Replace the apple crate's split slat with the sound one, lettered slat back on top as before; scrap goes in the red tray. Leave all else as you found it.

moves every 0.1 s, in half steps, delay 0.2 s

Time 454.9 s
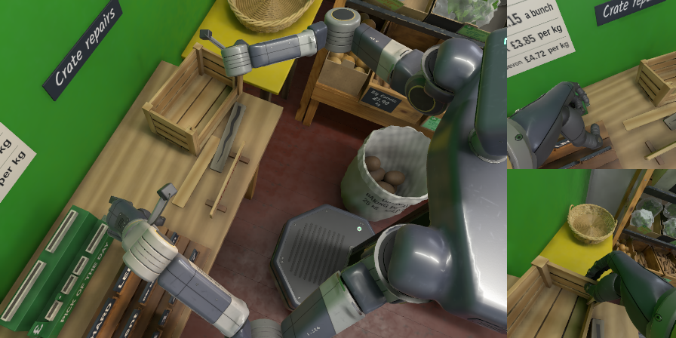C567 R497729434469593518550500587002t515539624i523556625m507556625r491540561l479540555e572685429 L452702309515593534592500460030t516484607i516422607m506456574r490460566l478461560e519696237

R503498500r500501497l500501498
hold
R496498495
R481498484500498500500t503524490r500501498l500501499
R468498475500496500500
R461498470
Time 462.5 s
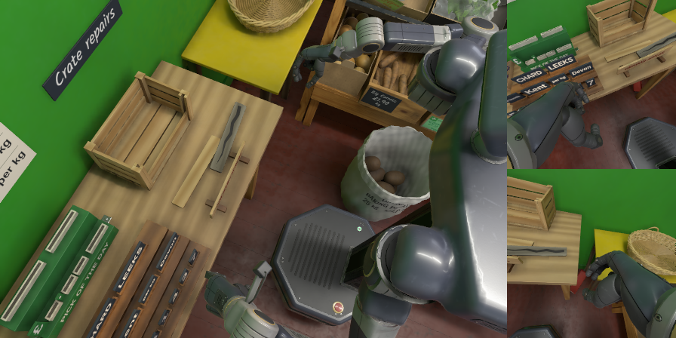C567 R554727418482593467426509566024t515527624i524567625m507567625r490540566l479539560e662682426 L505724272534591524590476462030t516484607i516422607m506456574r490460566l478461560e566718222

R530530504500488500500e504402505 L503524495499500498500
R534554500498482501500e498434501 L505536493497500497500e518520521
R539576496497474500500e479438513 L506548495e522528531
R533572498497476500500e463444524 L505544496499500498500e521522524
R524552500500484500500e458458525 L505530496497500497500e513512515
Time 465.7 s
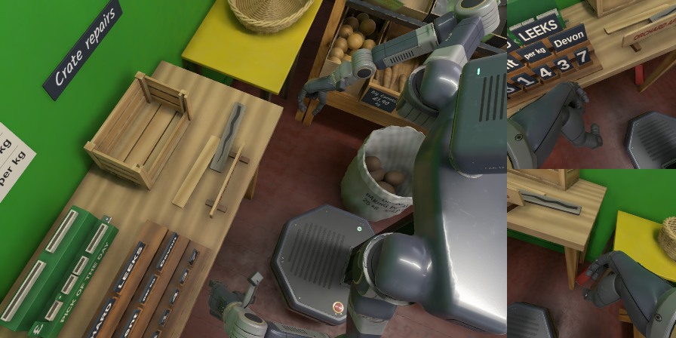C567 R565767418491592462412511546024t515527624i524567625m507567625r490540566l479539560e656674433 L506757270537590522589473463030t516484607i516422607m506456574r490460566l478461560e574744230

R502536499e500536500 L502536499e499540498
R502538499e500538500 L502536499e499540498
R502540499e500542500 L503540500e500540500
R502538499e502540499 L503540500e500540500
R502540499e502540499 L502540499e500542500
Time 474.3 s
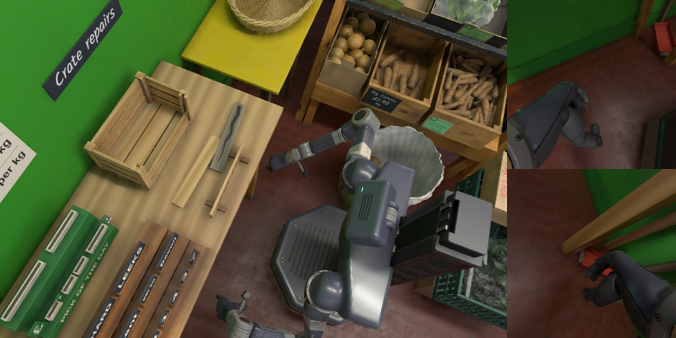C567 R555929433492596525407501464020t514529624i523564625m506564625r490540566l479539559e636824441 L506884270537590522589473463030t516484607i516422607m506456574r490460566l478461560e573871229

R482546516524472503500
R473548518523472502500
R459548520517478501500
R445544518511486501500
R435538516
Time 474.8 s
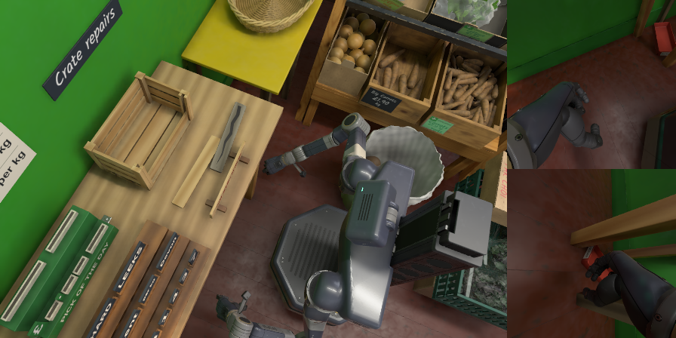C567 R548942438482589541418509443020t514529624i523564625m506564625r490540566l479539559e626834441 L506884270537590522589473463030t516484607i516422607m506456574r490460566l478461560e573871229

R432534516
R431530515
R433528510
R439522502
R445516497
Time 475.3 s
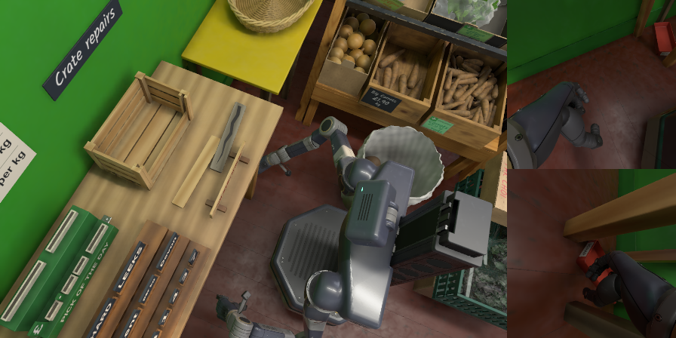C567 R529952443481589542420511441020t514529624i523564625m506564625r490540566l479539559e603839439 L506884270537590522589473463030t516484607i516422607m506456574r490460566l478461560e573871229

R448514497
R455512497
R473506497
hold
R500498500
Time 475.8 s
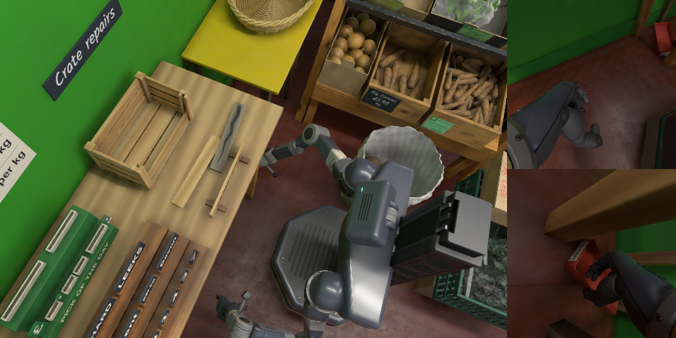C567 R517956442481589542420511441020t514529624i523564625m506564625r490540566l479539559e588842433 L506884270537590522589473463030t516484607i516422607m506456574r490460566l478461560e573871229

hold
R500500500t501502500i500498500m500498500
R500510500t501505499i500499500m500498499r500500499
R500522500500498500500t500503500i500498500m500498500r500501500
R502526499t501505499m500498499r500500499
R500524500t500500501i500498501m500498501r500500501
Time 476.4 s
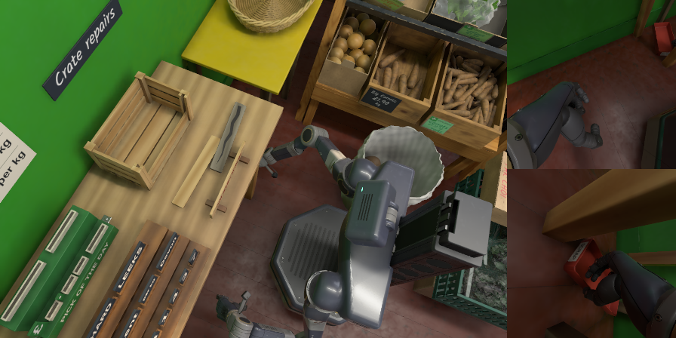C567 R516958442480589542420511441015t515532624i523563625m506562625r490540566l479539559e587844432 L506884270537590522589473463030t516484607i516422607m506456574r490460566l478461560e573871229

R499522498t500502501i500496501m500496501e500526484
R500518500t500502501i500495500m500496501
R503512500t500504500i500493499m500495500
R500506500t500505500i500493500m500494500
Rt500505500i500499500m500494500
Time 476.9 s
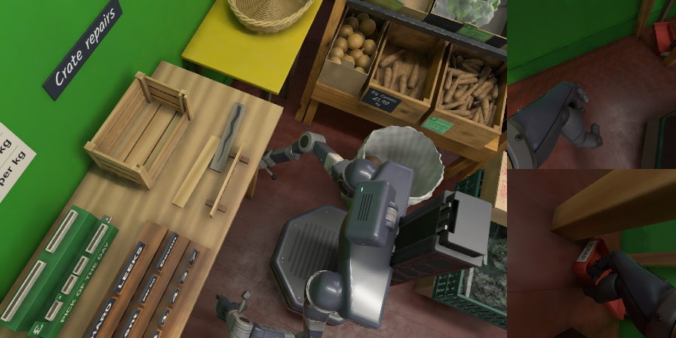C567 R517964442480589542420511441007t515535624i523557626m506557626r490540566l479539559e586850428 L506884270537590522589473463030t516484607i516422607m506456574r490460566l478461560e573871229

Rt500504500m500495500
Rt500505498i499495498m500497498r500500499
Rt501516493i498489496m499493495r500500497l500500498
Rt503525488i497485494m499488492l501500497
Rt503527487i497486494m499487492r500500497
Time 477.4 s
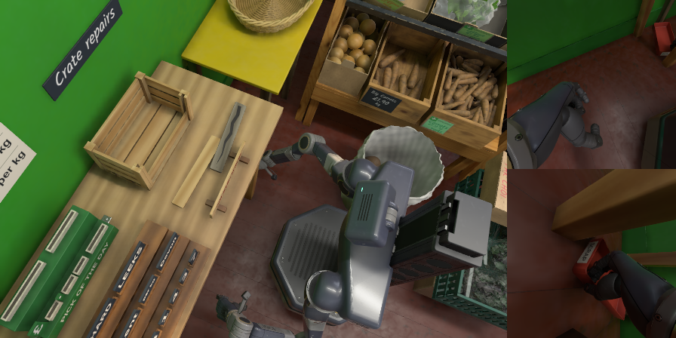C567 R517964442480589542420511440000t515539624i523553625m506553625r490540566l479539559e586850428 L506884270537590522589473463030t516484607i516422607m506456574r490460566l478461560e573871229

R508498503m499488493r500500497l501501497e513506502
R523498509r500500497e529506509
R534500513500498500500m496489494r500500497l500500498e537504513
R536500514r500500497l500500498e537504513
R536500514500498500500e536504511
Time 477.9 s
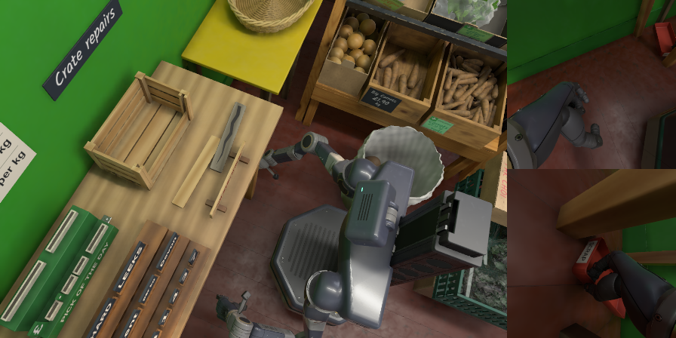C567 R521964443480588542421511440000t516540624i524552625m508552625r490540561l479540555e591851430 L506884270537590522589473463030t516484607i516422607m506456574r490460566l478461560e573871229

R537498516500498500500t504526488r500501497l500501498e538502510
R537498513500496500500e536502508
R537498513500494500500e535502507
R533500511500488500500r499501499l500501499e527502503
R528500508500480500500e517502501
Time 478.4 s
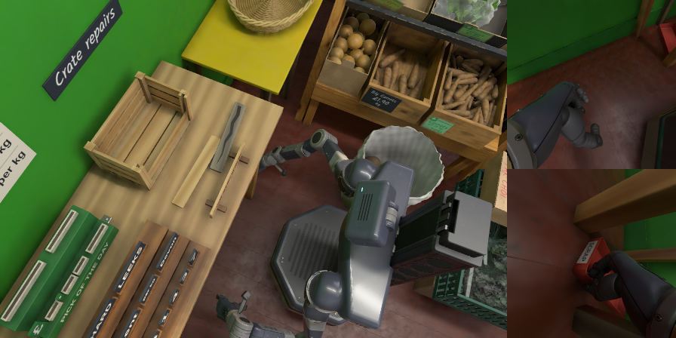C567 R531964447478589541423510437000t515540624i524552625m504552625r490541557l479540552e602852432 L506884270537590522589473463030t516484607i516422607m506456574r490460566l478461560e573871229

R524498503500476500500e511504501
R520498502500474500500i497486494r500501499l500501499e507504499
R517500501500474500500e505506496
R517500501500474500500e503508495
R521500500502474499500t501527487i494485493m501492496r500501499e505508493
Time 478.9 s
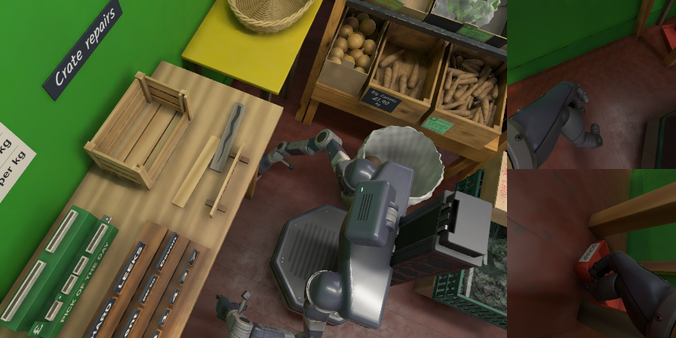C567 R536964448469588535438510422000t517539624i526553626m504550624r490542556l478542551e605853432 L506884270537590522589473463030t516484607i516422607m506456574r490460566l478461560e573871229

R526500496502474499500e509508495
R536502490500478500500e521506497
R545500485500484500500e541504502
R551500483500490500500t500526488i497483492m501493496e554502501
R553500481500494500500e557502499
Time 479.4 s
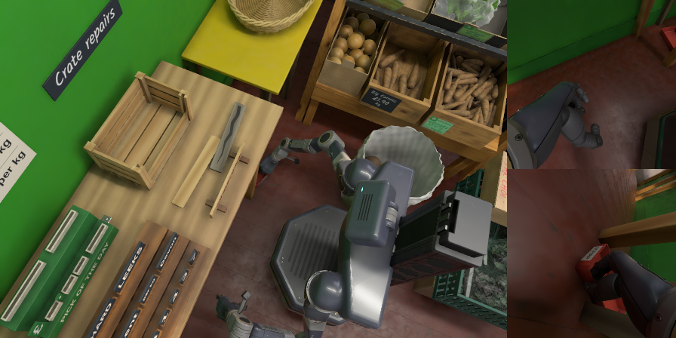C567 R545964446463588528456510411000t517540624i522554626m505550624r490543556l478542551e611854432 L506884270537590522589473463030t516484607i516422607m506456574r490460566l478461560e573871229

R554500480500494500500e556500497
R553500481500494500500
R551500483
R549500487499498498500e546500489
R538500492e536504487
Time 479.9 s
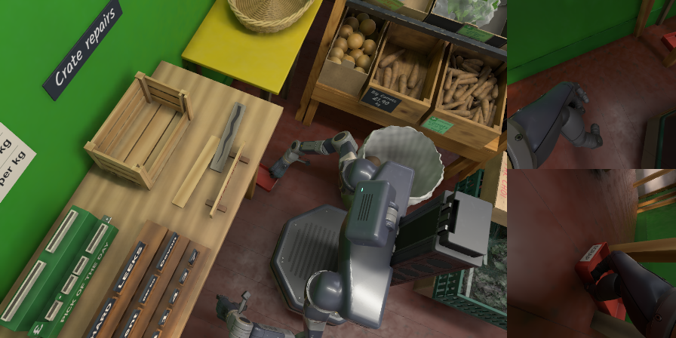C567 R559965441461588526461510409000t515540624i517552625m507551624r490543556l478542551e626854431 L506884270537590522589473463030t516484607i516422607m506456574r490460566l478461560e573871229

R517500496500500500500
Rt500526487m499492496
hold
hold
R516498494498500494500e507496502
R531498487495500488500e515492503
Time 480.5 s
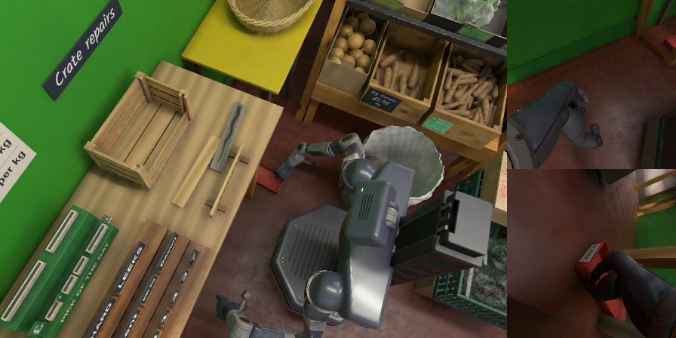C567 R564965439461588526462510408000t515540624i517552625m506551624r490543556l478542551e631855429 L506884270537590522589473463030t516484607i516422607m506456574r490460566l478461560e573871229

R539498485495500485500e517488504
R542498485495500485500t499526488i502484493e518486503
R544498486495500485500e517490501
R490500506501500504500e494504500 B500500500
B499500499
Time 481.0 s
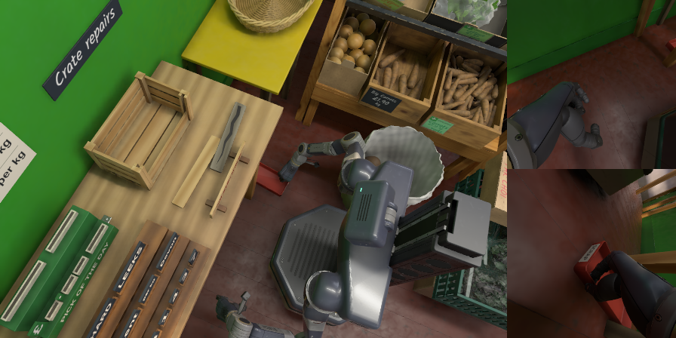C567 R571965435471593522464511407000t514540624i518553625m506551624r490543556l478542551e634852430 L506885269537590522589472463030t516484607i516422607m506456574r490460566l478461560e573871229

R479500513502502509500e490506498
hold
R489502496
Rt499515494i502489495m499496498
Rt500501500i500499500m500499500
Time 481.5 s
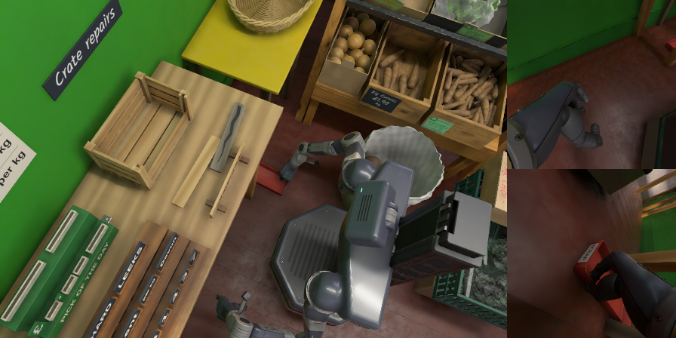C567 R570964437468592523464511408000t514539624i518552625m507551624r490543556l478542551e633853430 L506884270537590522589473463030t516484607i516422607m506456574r490460566l478461560e573871229

Rt500499500i499501500m500501500
Rt499498500i498502500m500503500
Rt499497500i498504500m500504500
Rt500494499i499508500m500509500r500499502l500499501
Rt500493500i502508500m500509501r500498504l501498503
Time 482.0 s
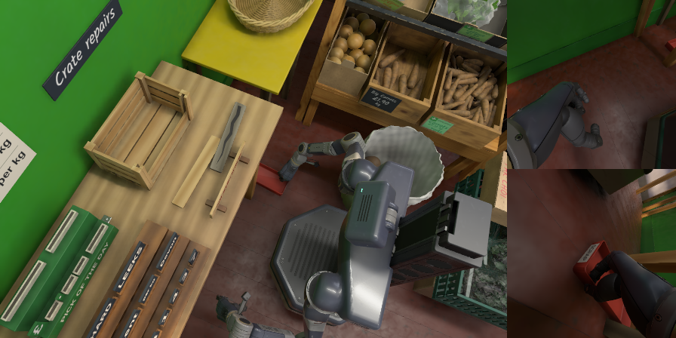C567 R570964437468592523463511408002t515536624i518554625m506553625r490543556l478542551e633853430 L506885269537590522589473463030t516484607i516422607m506456574r490460566l478461560e573871229

Rt500496500i503507500m500508501l501498506
Rr500499506l500499504
Ri503502500
R494492500499500498500t501494500i503506500m500506500r500500504l500500502
R485474505493502492500r500499503e492482515
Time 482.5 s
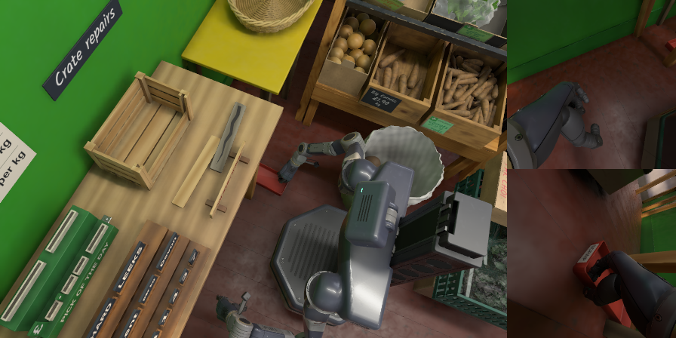C567 R569964436468592523463510408018t514530624i521563625m506563626r490541561l478540556e633853430 L506884269537590522589473463030t516484607i516422607m506456574r490460566l478461560e573871228

R478456511491504487500r500500502e482468526
R474448509490504485500t500498500m500502500r500500502l500500502e474460531
R467450499487506482500t500494500i500506500m500506500e465464527
R457456481483508483500t500486500i500514500m500514500
R453464469481508484500t500485500i500515500m500514500l501499501
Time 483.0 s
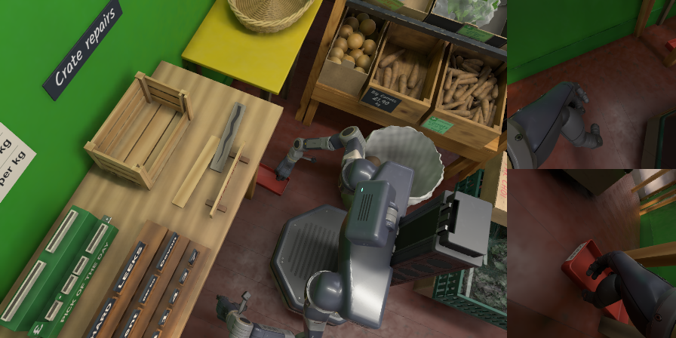C567 R565955438478596517462508408029t515525624i523569625m506569625r490540565l478540558e628845436 L506884270537590522589473463030t516484607i516422607m506456574r490460566l478461560e573871228

R457470471483506486500
R469480479487504490500
R485492489
hold
hold
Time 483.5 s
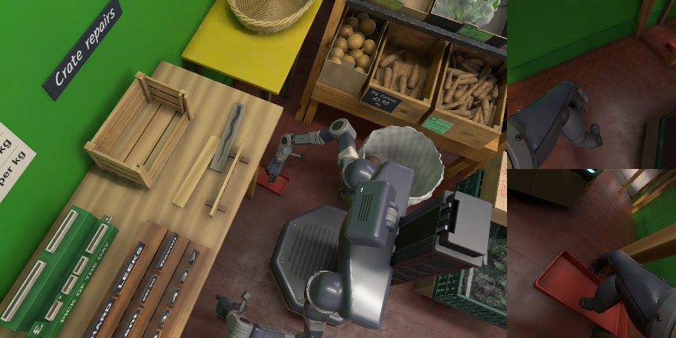C567 R555947431491600504457500410060t515509624i523584625m506584626r490540566l479539560e617841439 L506884269537590522589473463030t516484607i516422607m506456574r490460566l478461560e573871228

hold
hold
hold
R501500502
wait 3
Rt500499500i500502500m500501500
